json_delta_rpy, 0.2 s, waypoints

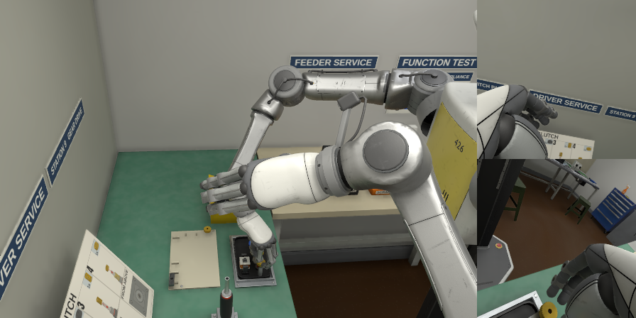R 519 -42 883, -1 3 -100, -65 76 3, 31, tips 15 27 134, 26 74 135, 7 74 135, -11 43 71. L 587 266 1394, 34 -66 -67, -90 -44 -3, 104, tips 9 10 133, 25 -112 135, 7 -113 135, -11 -113 131. Camera 600 762 1776, 0 -83 -56, -100 -2 4

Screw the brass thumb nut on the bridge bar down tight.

{"right": {"position": {"x": 0.4, "y": 2.6, "z": -0.3}, "rotation": {"roll": -0.1, "pitch": 0.7, "yaw": 27.2}, "grip": 0.29, "thumb": {"thumb_x": -0.2, "thumb_y": 0.0, "thumb_z": 0.0}, "index": {"index_x": 0.0, "index_y": 0.4, "index_z": 0.0}, "middle": {"middle_x": 0.0, "middle_y": -0.5, "middle_z": 0.0}, "ring": {"ring_x": 0.0, "ring_y": -0.2, "ring_z": 0.2}}, "left": {"position": {"x": -0.1, "y": 0.5, "z": 0.0}, "rotation": {"roll": 0.0, "pitch": -0.1, "yaw": 0.0}}}
